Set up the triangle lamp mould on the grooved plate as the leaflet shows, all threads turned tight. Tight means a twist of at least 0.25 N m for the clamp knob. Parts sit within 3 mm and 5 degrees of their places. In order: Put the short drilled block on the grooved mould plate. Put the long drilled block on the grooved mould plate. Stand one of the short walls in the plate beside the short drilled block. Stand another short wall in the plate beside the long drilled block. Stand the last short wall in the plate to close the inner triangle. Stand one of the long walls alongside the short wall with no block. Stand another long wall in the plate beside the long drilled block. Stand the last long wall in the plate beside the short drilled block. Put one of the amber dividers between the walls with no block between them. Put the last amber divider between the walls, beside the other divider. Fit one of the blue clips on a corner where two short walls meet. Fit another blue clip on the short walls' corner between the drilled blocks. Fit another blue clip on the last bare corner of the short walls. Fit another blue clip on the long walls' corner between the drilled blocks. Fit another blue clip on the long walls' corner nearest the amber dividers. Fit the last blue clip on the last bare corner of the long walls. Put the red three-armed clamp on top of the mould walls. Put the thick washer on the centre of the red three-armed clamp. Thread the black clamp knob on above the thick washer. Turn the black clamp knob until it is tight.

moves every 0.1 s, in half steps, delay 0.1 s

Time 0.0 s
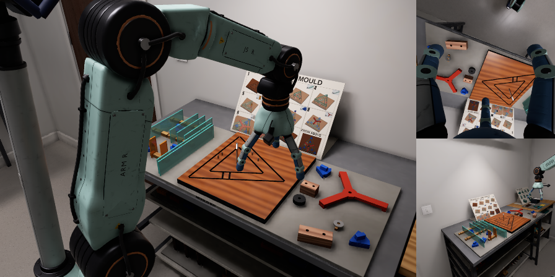C531 R533621418500600500431500573142t500418647i571541647m429541647e469529366

hold
B502502501
B506506504
B512512507
B519519511
B524525514
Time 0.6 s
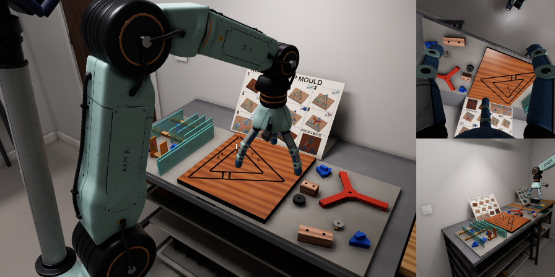C531 R532620426500600500430500571142t500418647i571541647m429541647e469529373

B528529517
B532533519
B534535520
B534535520
B534535520
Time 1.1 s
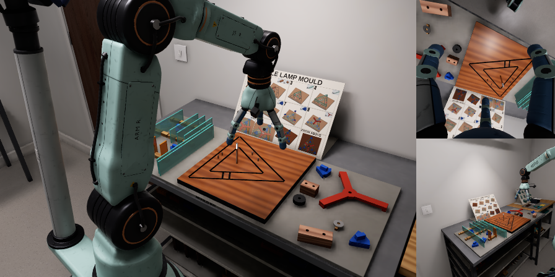C531 R527621456500600500425500566142t500418647i571541647m429541647e468529399

B533534520
B531532518
B527528516
B522523513
B517517510
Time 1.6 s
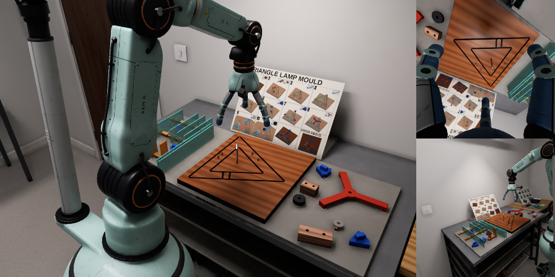C531 R520621484500600500421500561142t500418647i571541647m429541647e465529422

B512512507
hold
hold
hold
hold
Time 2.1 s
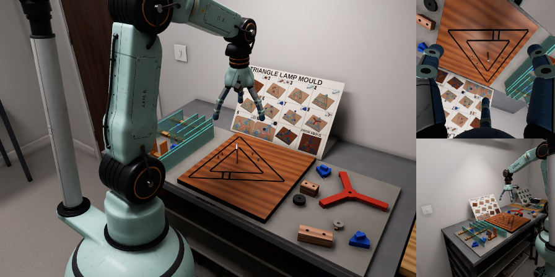C531 R519620488500600500420500560142t500418647i571541647m429541647e464529426

hold
hold
hold
hold
R513500493t500509500i492495500m508495500
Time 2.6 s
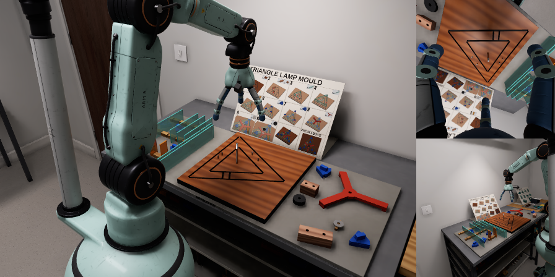C531 R519621488500600500420500560142t500418647i571541647m429541647e464529426

R529500486t500512500i490494500m510494500
R556500474t500511500i490495500m510495500
R579500464t500508499i491495499m509495499
R600506454t500506500i491495500m509495500
R610514451t500505500i491494500m509494500
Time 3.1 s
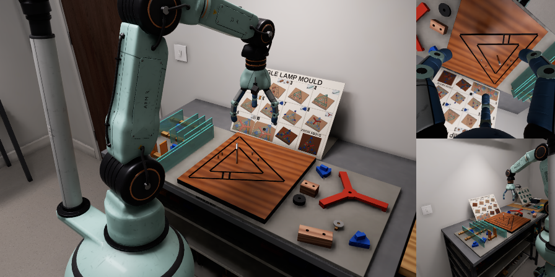C531 R536621480500600500420500560115t500434647i556532647m444532647e471531429

R614524449t500506500i490494500m510494500
R611538449500500498500t500507500i490494500m510494500
R600556452t500508500i490495500m510495500
R592570457t500508500i490494500m510494500
R577584466t500508500i490494500m510494500
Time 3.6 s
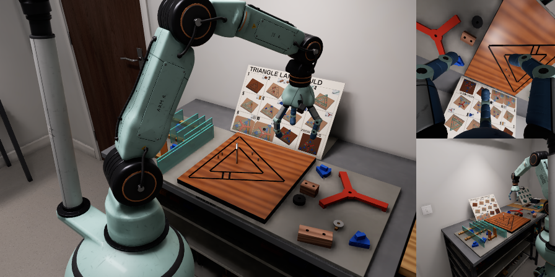C531 R564633467499600500420499560086t500444647i542524647m458524647e491540433

R562598473t500508500i490494500m510494500
R548608478t500509500i489494500m511494500
R535612485t500511500i495497500m505497500
R521606490t500512500i495497500m505497500
R510596495t500512500
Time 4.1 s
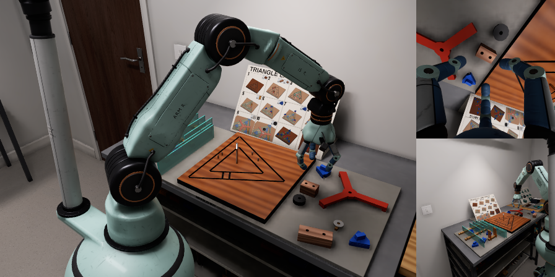C531 R576661462499600500420499560058t500459647i530517647m470517647e507552436

R504572498t500501499i496498499m504498499
R500544500t500504498i491495497m509495497
R498520502t500502499i498499499m503499499
Rt500508499i494497498m506497498
R500500500t500510498i492495497m508495497
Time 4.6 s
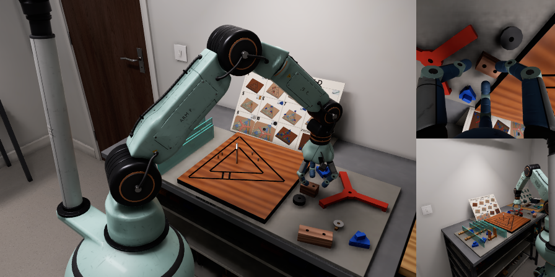C531 R577672462500600500420500560043t500467645i524514645m477514645e512557438

Rt500502501i504502501m496502501
hold
Rt500496502
R500508500
R498522500i501501501
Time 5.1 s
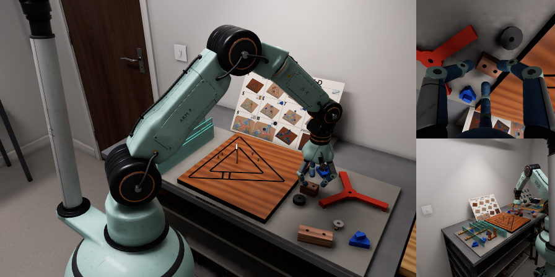C531 R577673462500600500420500560047t500468646i527515646m473515646e512557438

R498532500
R498534502
R498526500
R500512500
hold
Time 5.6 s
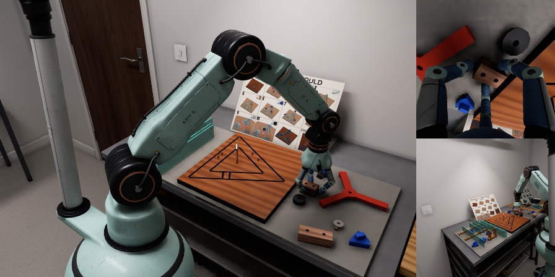C531 R576679462500600500420500560048t500468646i527516647m473516646e514560439

hold
Rt500505500i495497500m503498501
hold
Rt500505500i495497500m504498500
Rt500505500i495497500m505497500
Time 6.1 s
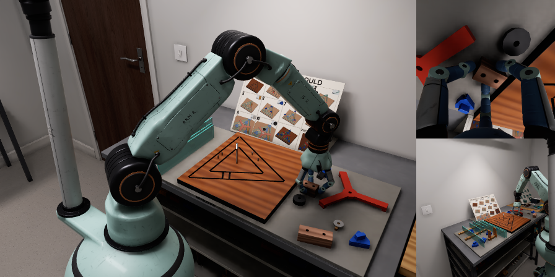C531 R576679462500600500420500560039t500473646i523514647m475514647e514560439

Rt500505500i495497500m505497500
Rt500505500i499500500m501500500
Rt500502499i495497498m505498498
Rt500505497i490495495m509495495
Rt500505497i489494495m510494495
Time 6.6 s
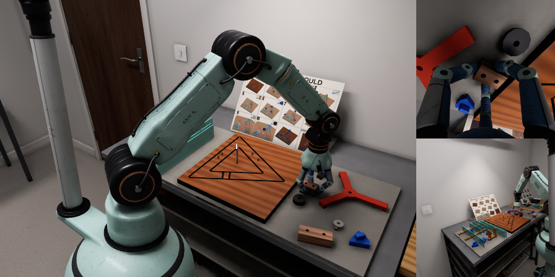C531 R576679462500600500420500560035t500476646i522512647m477513647e514560439

Ri490495496m509495496
Ri491496496m509497497
hold
hold
R500486500
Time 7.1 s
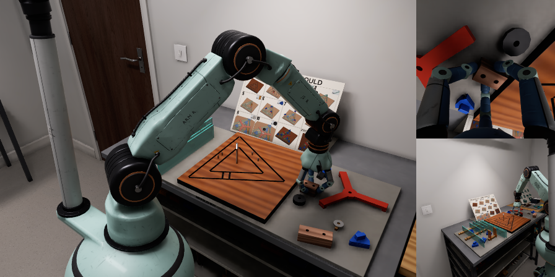C531 R576679462500600500420500560034t500476646i522512646m477513646e514560439

R500468500
R500440500
R496414504500504500500
R481396514500512500500i490497497
R460392527500524500500
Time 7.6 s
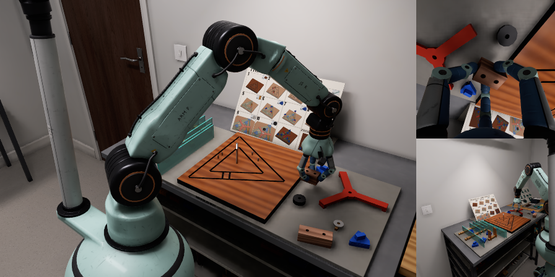C531 R575661463501600501423500563034t500476646i522512646m477513646e506551436

R432414543500540502500
R411444559500552502500
R400472568500560502500
R394490572500564502500
R392498571502564502500
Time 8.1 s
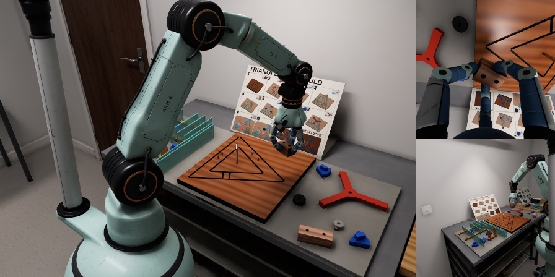C531 R551647478501600500461500592034t500477646i522512647m477513646e488540438

R390500571502564502500
R392502571500566502500
R392502573500566502500
R392502573502564502500
R394508570502564502500
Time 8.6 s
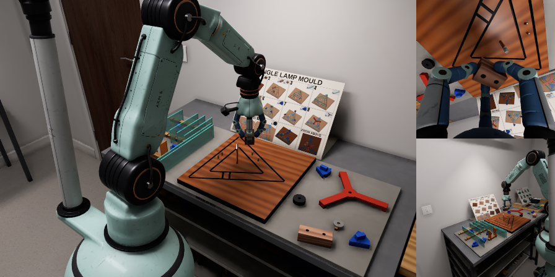C531 R519648499501600500526499596034t500477646i522512647m477513646e476536441

R400528566502560502500
R411550559502552502500
R434574545502540502500
R462582525502524502500t500504499i489497496m510497497
R483568511502510502500
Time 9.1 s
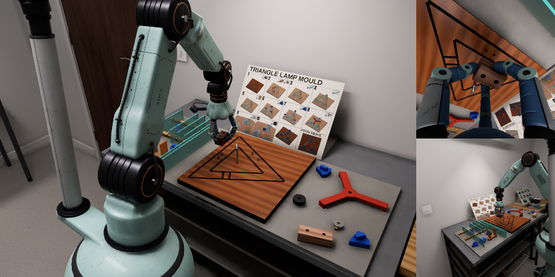C531 R502662511501600500559499581034t500477646i522512647m477513646e473541452

R494544504
R498520502
R500506500
hold
hold
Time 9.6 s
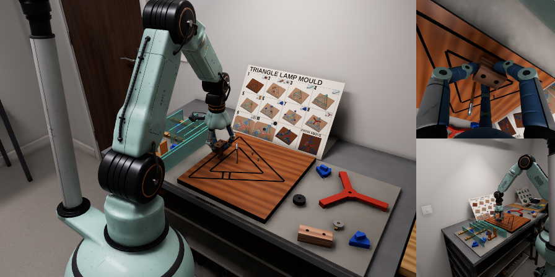C531 R501667511500600501560499580034t500477646i521513647m477513647e475543455

R498508502
R498516502498502502500
R498522502
R500524500
R500524500
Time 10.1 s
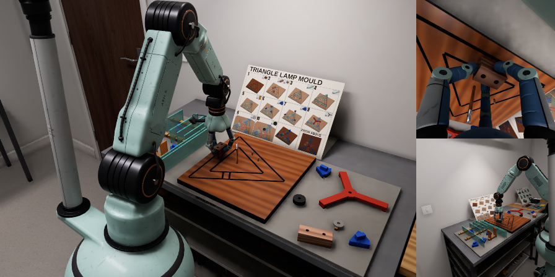C531 R501672511499600500560500580034t500477646i521513647m477513647e476545458

R500520500
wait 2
R500500500
Rt500503499m511498496
Rt500502499i492497497m508498497
Rt500501500i497499499m503499499
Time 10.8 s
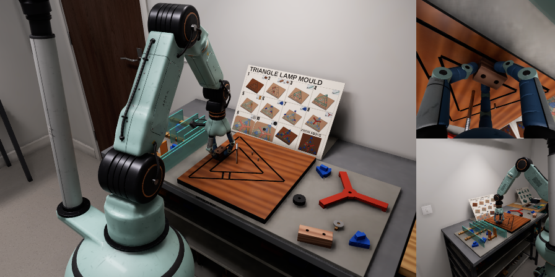C531 R501674511500600500560500580034t500477646i521513647m477513646e477546459

Rt500499500i501501500m499500500
Rt500497500i503502500m497501500
Rt500495500i504503500m496503500
Rt500494500i505503500m496503500
Ri503502500m498501500
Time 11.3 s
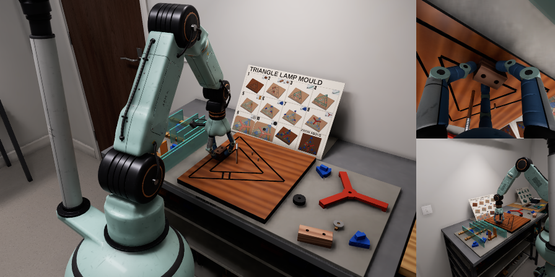C531 R501674511500600500560500580044t500472646i526515647m473515647e477546459

Rt500497500
Rm501500500
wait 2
R500488500
R500472500
R500446498
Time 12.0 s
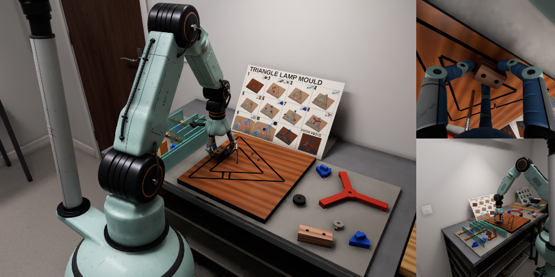C531 R501673511500600500560500580047t500469646i527516647m473516647e476545458

R505426490500498500500
R517412469500492500500
R532412446500486500500m499500500
R546436421500482500500
R558464404498478500500
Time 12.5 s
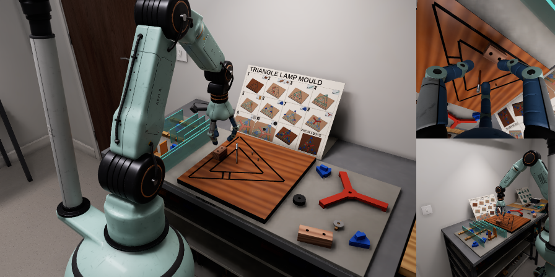C531 R506652503500600501554499584047t500469646i527516647m473516647e471535441

R563486395498474500500
R565496393498474500500
R565500391498474498500
R565502393498474498500
R563502393498474500500
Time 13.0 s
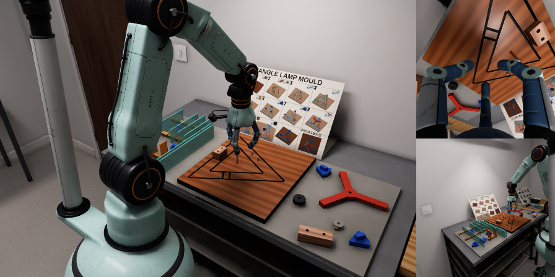C531 R523649475500600501533499594047t500469646i527516647m472516647e472531430

R565502391498474500500
R565502391498474498500
R565502391498474498500
R565500393498474498500
R565502393498474498500
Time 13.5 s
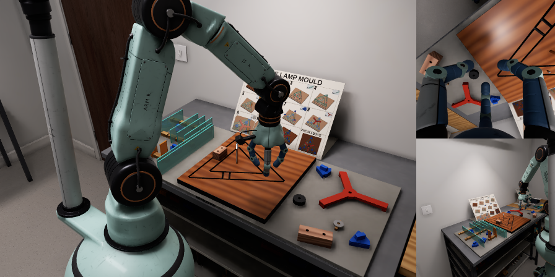C531 R540649446500600501510499600047t500469646i527516647m472516647e477532424

R565510393498474498500
R563520395498474498500
R556544406496478498500
R546570421496482498500
R530584448498488500500
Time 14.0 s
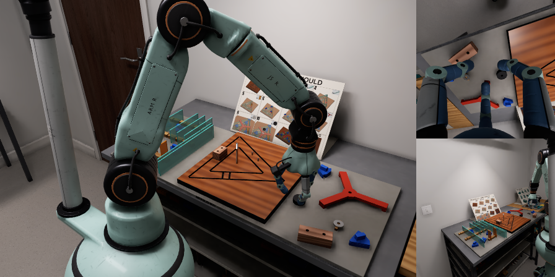C531 R556656419500600501487499599047t500469646i527516647m472516647e492537418

R518584473498492500500
R509566489
R502542496
hold
R498506500
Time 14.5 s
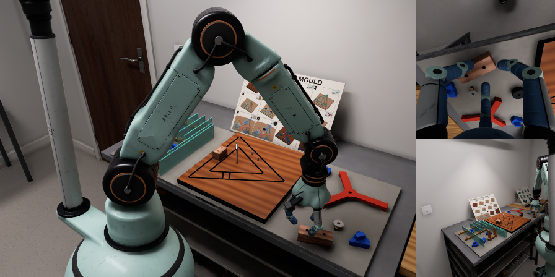C531 R559672414500600500482500598047t500469646i527516647m472516647e503544417

hold
hold
R502514500
R502526500
R502532500500502498500
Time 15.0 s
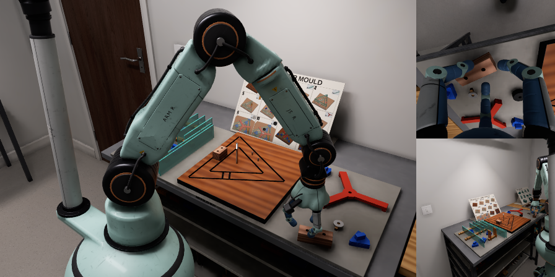C531 R559674414500600500482500598047t500469646i527516647m472516647e505545417

R502530500
R500518502
hold
hold
Rt500504501i495497500m505497500
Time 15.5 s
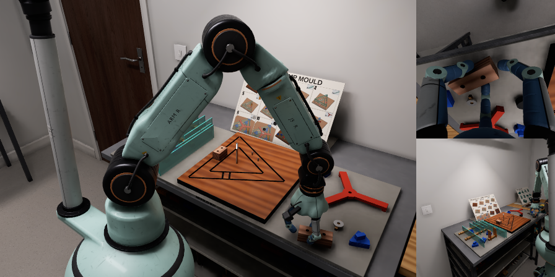C531 R560679414501600500483500599047t500469646i527516647m472516647e507547417

hold
Rt500504500
Rt500506500i495497500m505497500
Rt500501500i495497500m505497500
Ri495497500m501500500
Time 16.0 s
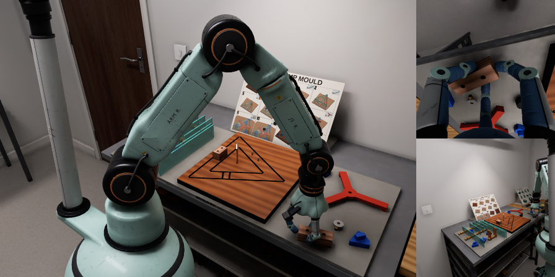C531 R560679414501600500483500599037t500473647i522513647m477513647e507547417

Rt500504498i496497498m504497498
Rt500509497i493495496m508495496
Rt500509497i493496496m509494496
hold
hold
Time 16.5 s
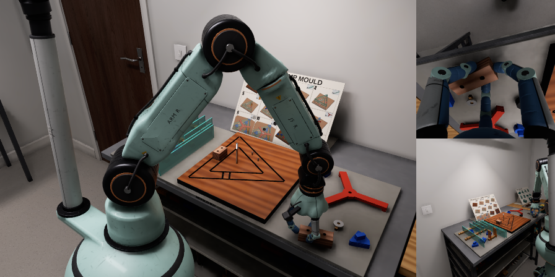C531 R560679414501600500483500599033t500474647i519512646m478513647e507547417

R500488500m508494496
R500474500
R497450510500502500500
R494436526500506500500
R483446561500514500500
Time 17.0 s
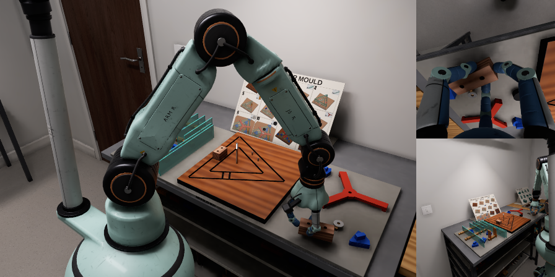C531 R559670417501600500485500599033t500474647i519512646m478513646e500542418

R474466594500522502500i495496498m507493497
R471484612500524502500
R471496616502526500500
R470500618502528500500
R470500618502528500500
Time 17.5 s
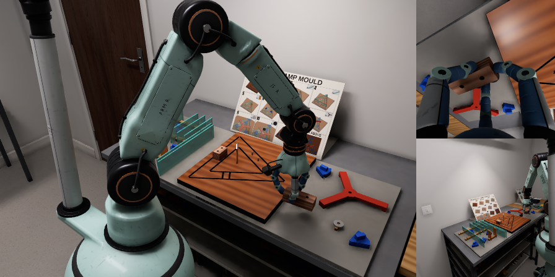C531 R551665445501600500508500600033t500474647i519511646m478513646e493539429

R470500618502528500500
R468502618502526502500
R468502618502526502500
R470500618502528500500
R470500618502528500500
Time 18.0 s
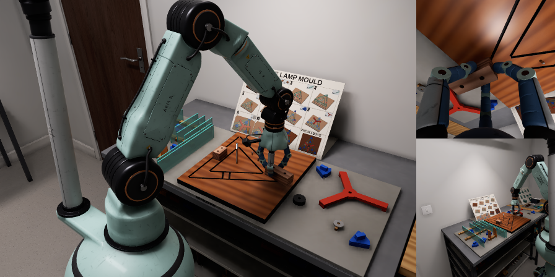C531 R543665477501600499533500594033t500474647i519511646m478513646e490542441

R470502620502526500500
R470502618502526500500i495497498m507492497
R471500616502526500500
R473502604502524500500
R477504586502520500500
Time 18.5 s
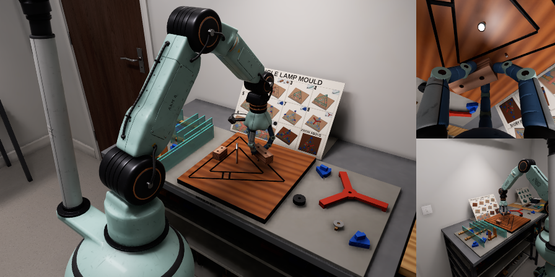C531 R535665507501600499555500584034t500474647i519512646m478512647e489549455

R486510555502514500500
R494516526
R499512508
hold
hold
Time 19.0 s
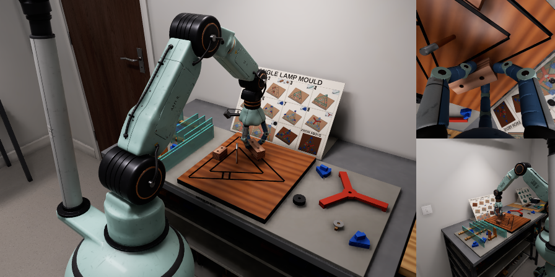C531 R532668515501600500560499580034t500474647i519512646m478512647e489553460

hold
R500508500498498502500i497496498m508492496
R500514502494496502500
R500520504
R500524502498498500500
R500524500
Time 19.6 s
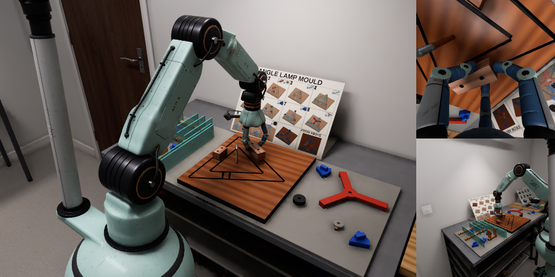C531 R532671516500600497558502581033t500474647i519511646m478512647e491556462

R500520500
hold
Ri497498499
R500500500
hold
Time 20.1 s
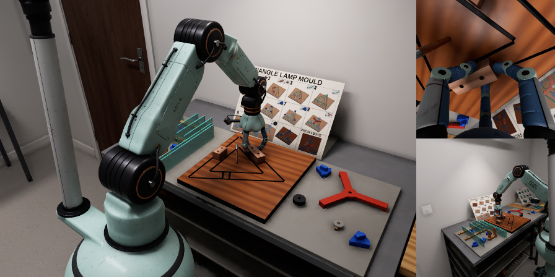C531 R532674515500600497558502582034t500474647i519511646m478512646e491557463

Rt500506497i498498499m505494497
Rt500502499i499499499m502498499
Rt500499500i501500500m499501500
Rt500497500i503502500m497502500
Rt500495500i505503500m496502500
Rt500495500i506504500m495502500
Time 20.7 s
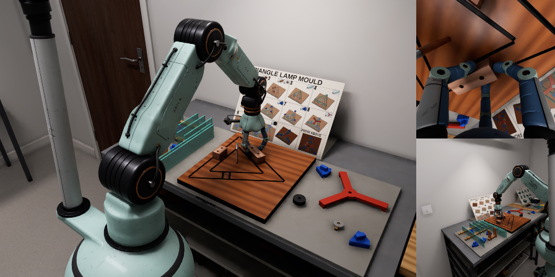C531 R532674515500600497558502582038t500471647i521512646m476514647e491557463

Rt500498500m497502500
Rm499501500
hold
hold
R500488500
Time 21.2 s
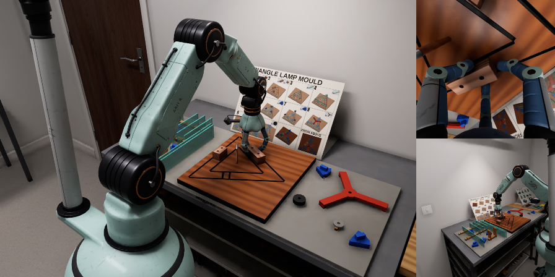C531 R532674515500600497558502582047t500468647i526516646m473516647e491557463

R498474500
R496450504500494500500
R487436511500486500500t500506500i496497501m505497500
R464446527500460502500t500512500i491494501m510494500
R438468545500432502500t500513500i490494500m510494500
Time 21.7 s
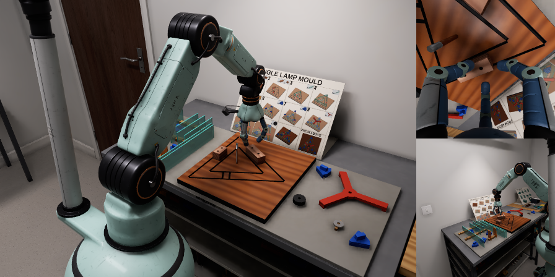C531 R529662518500600497546502589038t500474647i524514647m476514647e487552460

R425486558500416502500t500502499i497498499m503499499
R423496562502412502500t500506498i492496497m508496497
R423500560502412504500t500502499i498499499m502499499
R423500558502414502500t500507499i493496498m507496498
R423502558502414502500t500509497i490494496m509494496
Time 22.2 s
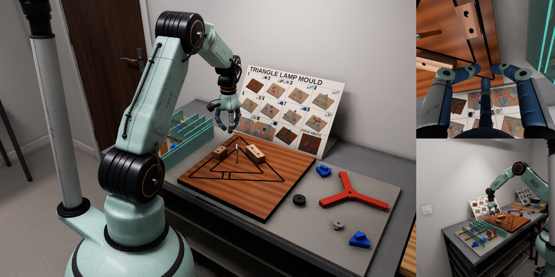C531 R508660534501600498468502595019t500483645i515509645m485509645e478553467

R423500560502414502500t500509496i489493494m511494494
R423500560502414502500t500498501i502501501m498501501
R423500558502412502500t500493504i507504505m493504505
R423500558502412502500i508505505
R423500560502414500500
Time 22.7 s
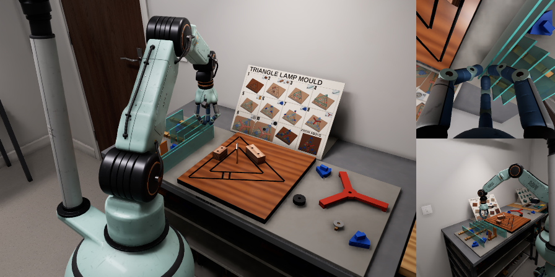C531 R487660550500600499409500540017t500483647i514508646m486508646e470558475

R423502560502416500500t500499500
R425502558502416502500
R434500551502424502500
R444502542502438500500
R464510527502460500500
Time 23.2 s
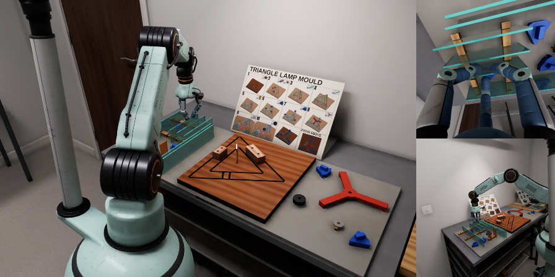C531 R468660564500600500405500470019t500483647i515509647m485509647e461566484

R483518513502480500500
R496512504502492500500
hold
R500500500
hold
R500504500
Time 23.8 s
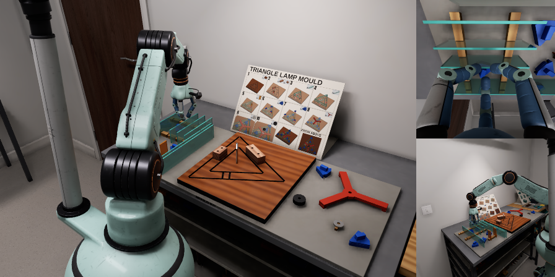C531 R466663566500600501408501461019t500483647i515509647m485509647e460567485

R502514500
R502526500
R502532500
R502530502
R500520500
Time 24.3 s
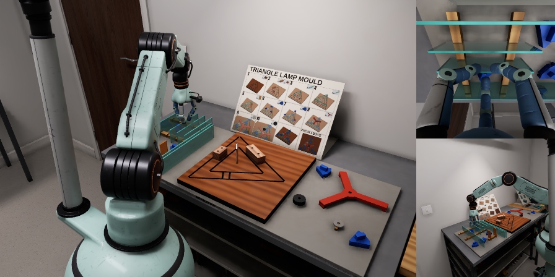C531 R466668566500600501408500461019t500483647i515509647m485509647e461570487

hold
R500500500
Rt500505500i496498500m505497500
hold
Rt500505500i496498500m505497500
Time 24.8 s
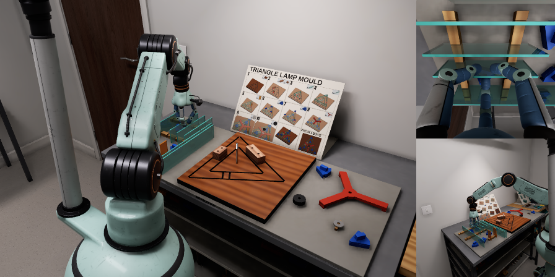C531 R466670566500600501408500461013t500486647i513508647m487507647e461571487

Rt500505500i496497500m505497500
Rt500505500i496497500m505497500
Rt500500499i495497500m501499499
Ri495497500
Rt500499499i494497499
